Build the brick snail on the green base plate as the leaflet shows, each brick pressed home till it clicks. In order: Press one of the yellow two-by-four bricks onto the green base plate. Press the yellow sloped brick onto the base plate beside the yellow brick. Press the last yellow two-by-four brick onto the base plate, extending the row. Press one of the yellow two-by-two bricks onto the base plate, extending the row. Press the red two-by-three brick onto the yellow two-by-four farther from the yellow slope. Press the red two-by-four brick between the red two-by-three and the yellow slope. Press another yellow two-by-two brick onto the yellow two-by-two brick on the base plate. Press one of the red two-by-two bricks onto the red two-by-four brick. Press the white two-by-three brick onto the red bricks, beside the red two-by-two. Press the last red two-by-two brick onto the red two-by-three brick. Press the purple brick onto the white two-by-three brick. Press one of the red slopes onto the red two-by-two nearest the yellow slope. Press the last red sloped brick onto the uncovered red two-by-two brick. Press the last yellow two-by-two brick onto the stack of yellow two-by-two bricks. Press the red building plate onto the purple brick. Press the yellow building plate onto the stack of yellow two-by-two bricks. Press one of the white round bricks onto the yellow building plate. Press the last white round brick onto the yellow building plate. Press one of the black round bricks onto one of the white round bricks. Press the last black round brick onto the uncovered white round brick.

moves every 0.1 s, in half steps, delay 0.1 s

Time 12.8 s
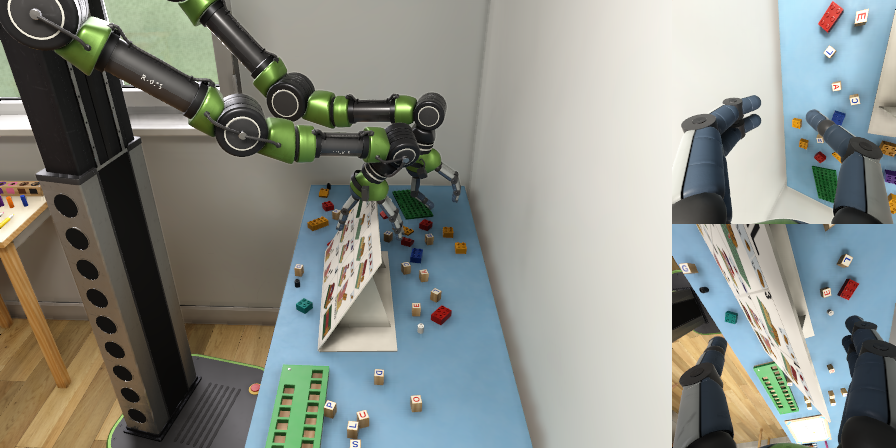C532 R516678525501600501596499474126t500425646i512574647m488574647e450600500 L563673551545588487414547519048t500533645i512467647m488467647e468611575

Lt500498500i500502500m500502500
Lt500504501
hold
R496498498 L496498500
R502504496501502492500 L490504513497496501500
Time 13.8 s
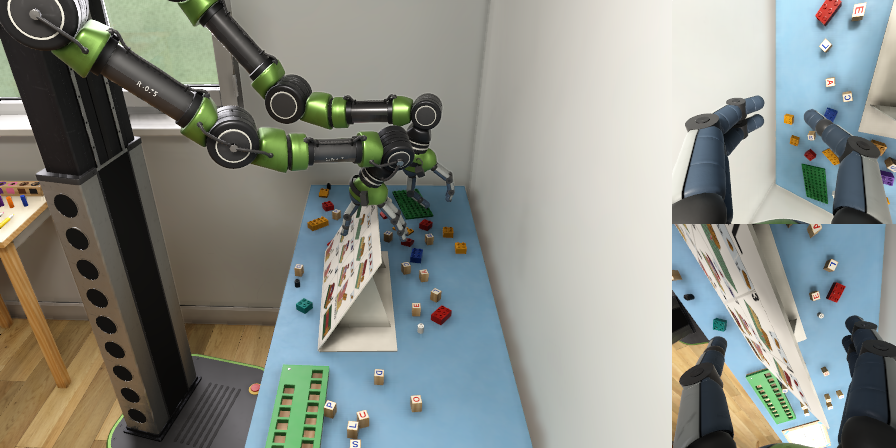C532 R519680523516599504595486471126t500425646i512574647m488574647e441610497 L559678561543589488410544506044t500531645i512470646m488470646e464615582

R486472431507500453500 L450552627476440520500
R478462414504498454500 L447554630475432522500
R468458402499498456500 L449554630475426524500
R461460394498498460500 L449556630476422525500
R447466386493500466500 L443556628476418525500
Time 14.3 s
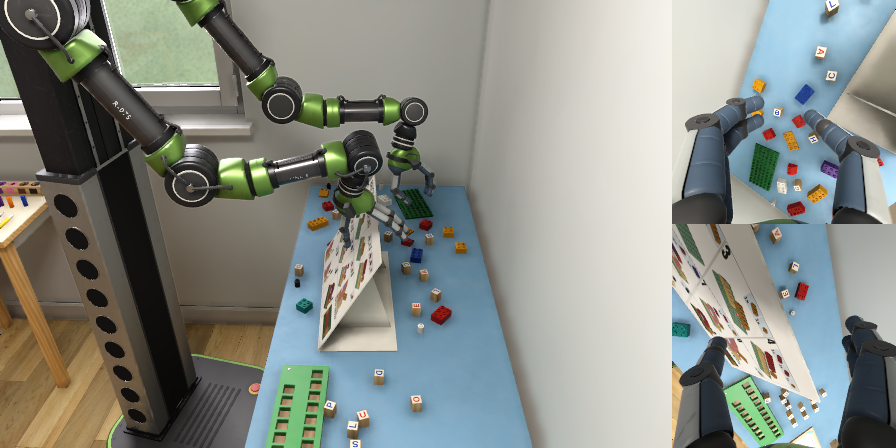C532 R517674508545589507586458471126t500425646i512574647m488574647e418625488 L549689586534593490412528461044t500531645i512470646m488470646e460619595

R436476381490502472500 L437558623479414524500
R420484383487502479500 L421558614481412524500
R408492389487504486500t500502500i500498500m500498500 L410558603483410523500
R400496394491512492500t500511500i500489500m500489500 L394560585483410523500
R396498397497524497500t500512500i500488500m500488500 L381560569486410522500
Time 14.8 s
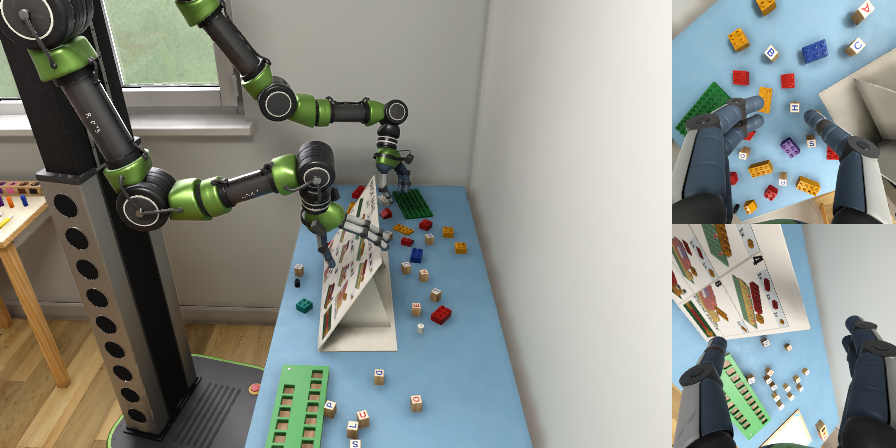C532 R503670486559580501578443473126t500426646i512572647m488572647e396632483 L535701610523597494448507415044t500531645i512470646m488470646e450623604

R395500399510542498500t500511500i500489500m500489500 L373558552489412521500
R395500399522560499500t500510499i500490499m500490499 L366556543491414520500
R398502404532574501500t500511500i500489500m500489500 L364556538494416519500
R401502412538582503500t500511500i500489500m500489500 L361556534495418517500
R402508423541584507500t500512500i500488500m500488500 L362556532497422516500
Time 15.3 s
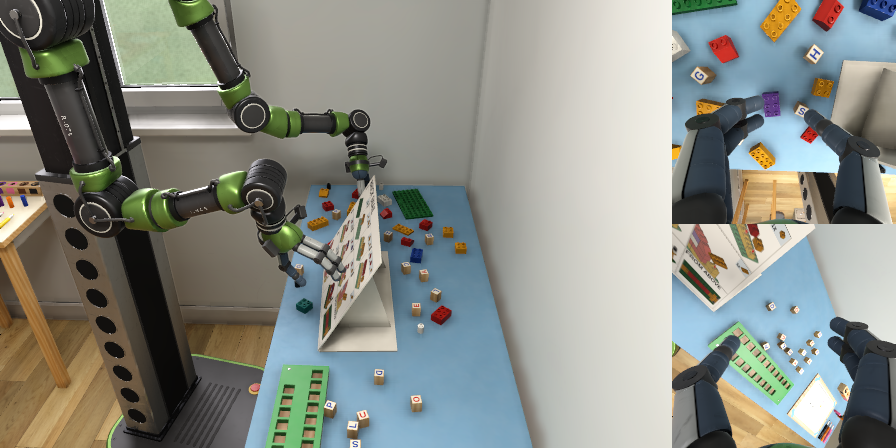C532 R483670466558581490563447443092t500445646i512554647m488554647e378634484 L510713621511599497505496400044t500531645i512470646m488470646e428631601

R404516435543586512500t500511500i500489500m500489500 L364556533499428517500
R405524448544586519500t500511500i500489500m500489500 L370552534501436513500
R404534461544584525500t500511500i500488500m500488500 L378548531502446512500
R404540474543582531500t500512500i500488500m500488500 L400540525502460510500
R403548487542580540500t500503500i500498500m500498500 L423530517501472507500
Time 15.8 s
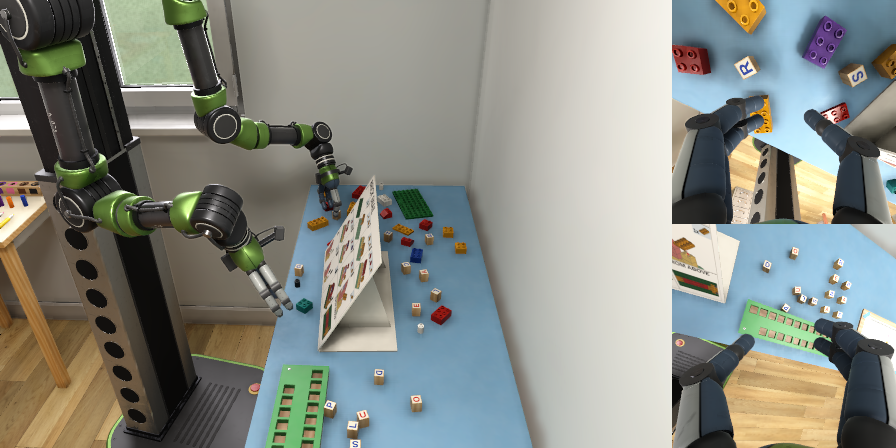C532 R466674454544589485525472408063t500459646i512539647m488539647e371633488 L486722627503600499546497411044t500531645i512470646m488470646e414634594

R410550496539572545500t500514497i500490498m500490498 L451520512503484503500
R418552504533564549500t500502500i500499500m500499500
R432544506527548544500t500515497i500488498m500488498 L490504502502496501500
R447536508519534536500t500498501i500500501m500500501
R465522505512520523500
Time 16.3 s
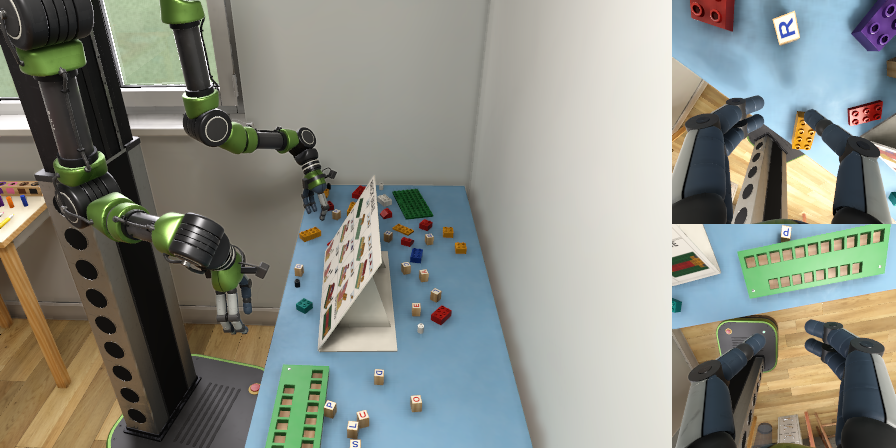C532 R448684453510599495482497402042t500471645i512530646m488530646e370633490 L476727629500600500557500418044t500531645i512470646m488470646e409634591

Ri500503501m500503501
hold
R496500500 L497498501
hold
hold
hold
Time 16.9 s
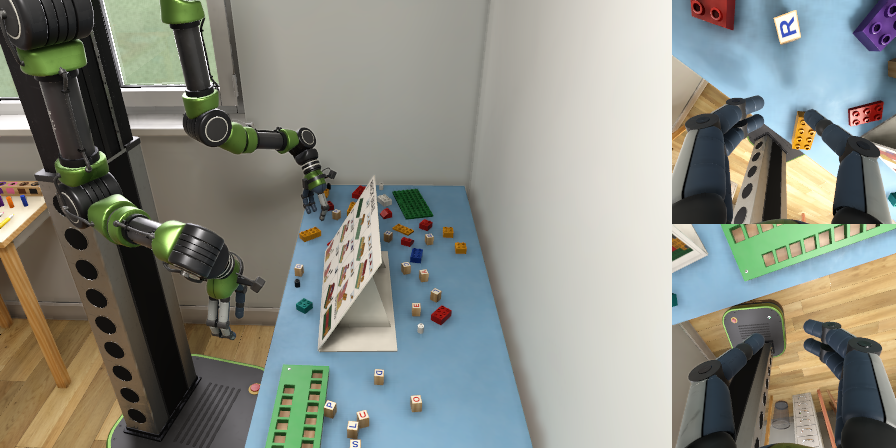C532 R444687454500600500474500403043t500469645i512530647m488530647e371633490 L476727629500600500558500418044t500531645i512470646m488470646e409634591

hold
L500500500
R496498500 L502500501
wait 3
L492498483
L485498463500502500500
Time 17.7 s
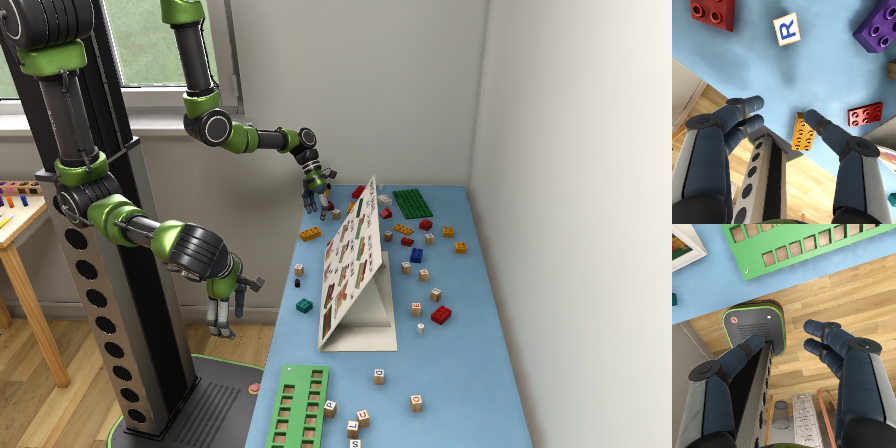C532 R443686454500600500474500403043t500469645i512530647m488530647e371633490 L477727629500600500558500418044t500531645i512470646m488470646e409634591

R498500499 L477498438
L472498423500504500500
L473498425
L478498440
L485500463
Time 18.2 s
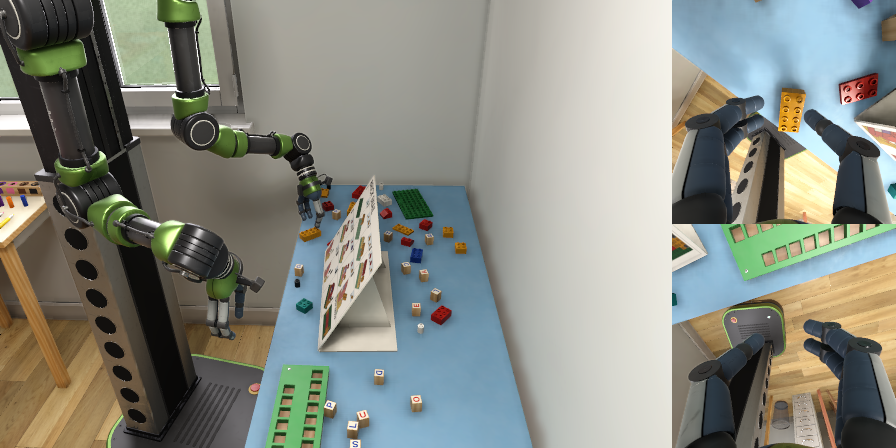C532 R443687454500600500474500403043t500469645i512530647m488530647e371633490 L472727616499600500556500417044t500531645i512470646m488470646e401633584

hold
hold
hold
L498498499
hold
L498500499
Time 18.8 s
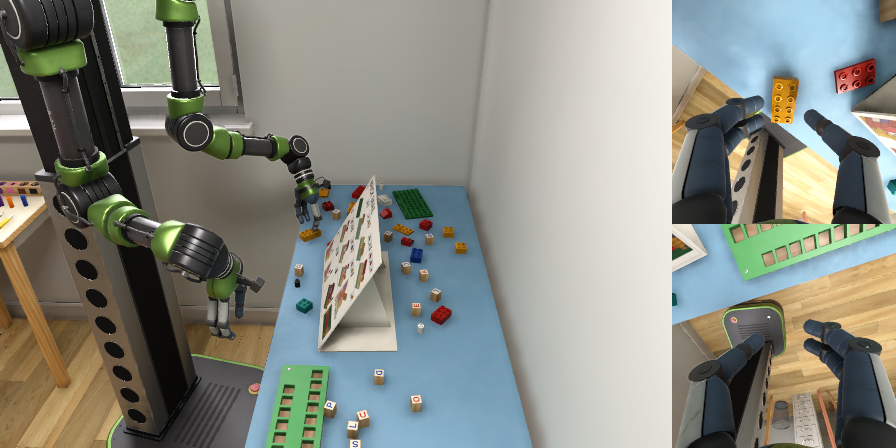C532 R443687454500600500474500403043t500469645i512530647m488530647e371633490 L471727614500600500556500417044t500531645i512470646m488470646e399633583

L498512499
L498524499501500498500
L498532499
L497536501
L499534502
L499528502t500496500i500504500m500504500
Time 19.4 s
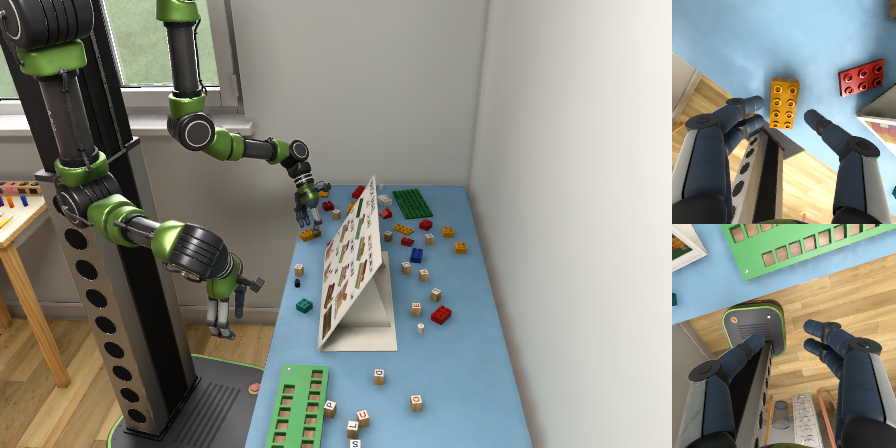C532 R443687454500600500474500403043t500469645i512530647m488530647e371633490 L471731614500600500556500417044t500531645i512470646m488470646e400633584

L500520500t500495500i500505500m500505500
L498514499
Lt500495500i500505500m500505500
Lt500495500i500505500m500505500
Lt500495500
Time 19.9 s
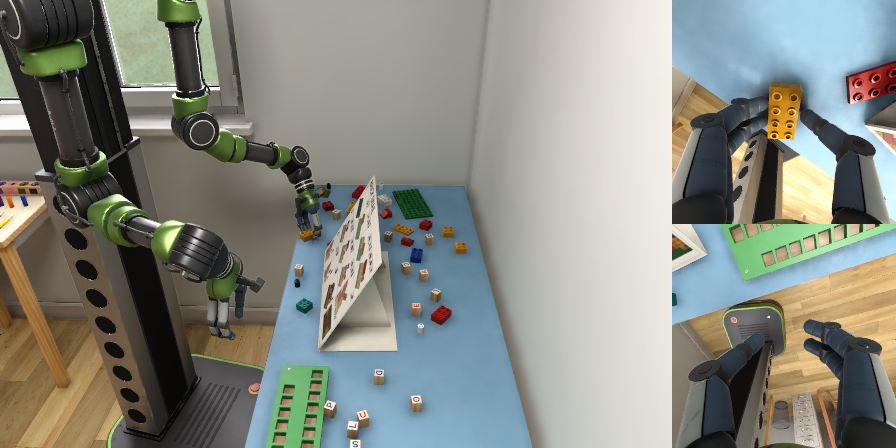C532 R443687454500600500474500403043t500469645i512530647m488530647e371633490 L471736614500600500556500417032t500525645i512476646m488476646e402634586

Lt500495500i500505500m500505500
Lt500494498i500504499m500504499
Lt500481492i500514495m500514495
Lt500470484i500523490m500523490
Lt500468483i500526489m500526489
L497496501i500527488m500527488
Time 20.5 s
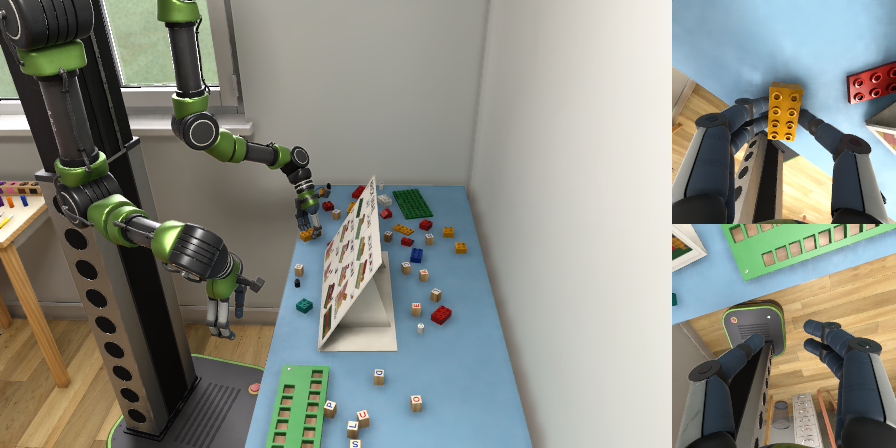C532 R443687454500600500474500403043t500469645i512530647m488530647e371633490 L471736614500600500556500417025t500521644i512478646m488478646e402634586

L497482501t500471485i500528488m500528488
L499462502
L502436512498494499500
L505414524498486499500
L512402549500470500500
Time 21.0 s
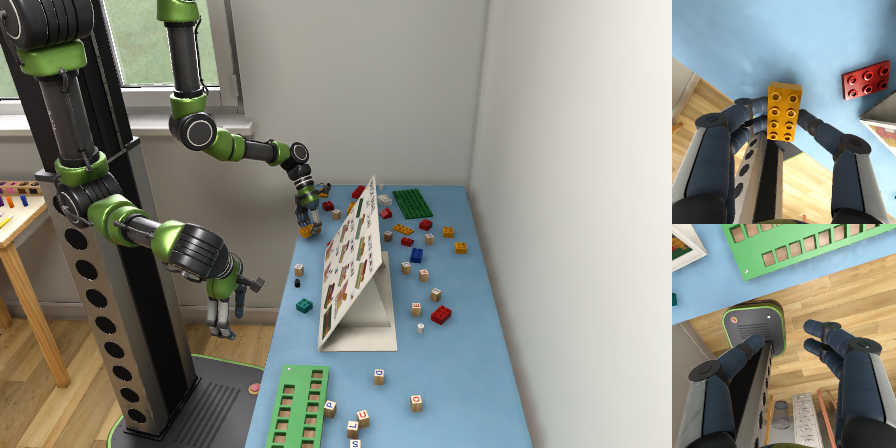C532 R443687454500600500474500403043t500469645i512530647m488530647e371633490 L471731614500600500557500418025t500520644i512478646m488478646e400633584

L518400571500454500500
L523406593500440500500
L526412607500430500500
L529418615500422500500
L530422617500418500500
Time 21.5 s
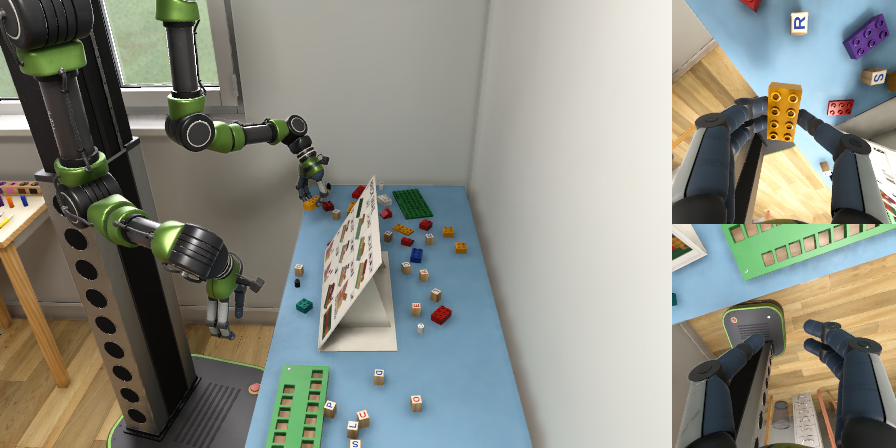C532 R443687454500600500474500403043t500469645i512530647m488530647e371633490 L476711630501600500582499443025t500520644i512478646m488478646e401633583

L530424617500420500500
L529426615500424500500
L528432608500432500500
L525438595500444500500
L519450578500460500500
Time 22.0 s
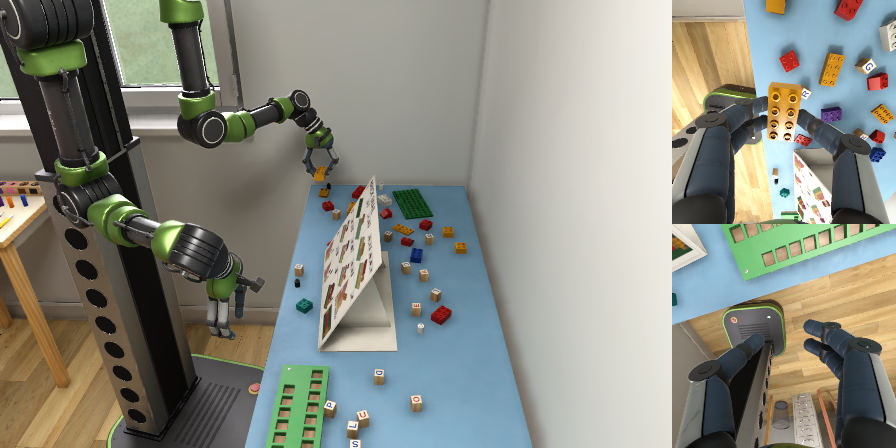C532 R443687454500600500474500403043t500469645i512530647m488530647e371633490 L481698651500600499599500487025t500520644i512478646m488478646e407634589

L513462556502474501500
L507478534
hold
hold
L497496501501498498500
